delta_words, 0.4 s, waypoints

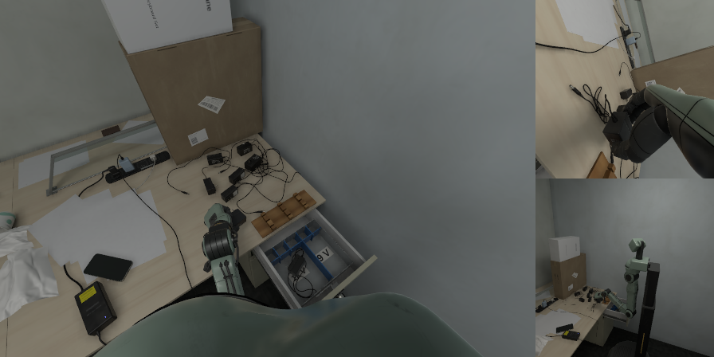R -142 752 407, 36 84 42, -71 -5 70, 46, tips 19 23 149, 31 88 150, 8 88 150, -14 51 67. Base. Head -39 50. Camera 1040, 0 77 64, 100 0 0

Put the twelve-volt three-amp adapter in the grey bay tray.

R left 13 up 96 away 8 tipaway 1 ccw 10 tipleft 5 close 14t502529493i499485497m500486496r500500500 B500500500
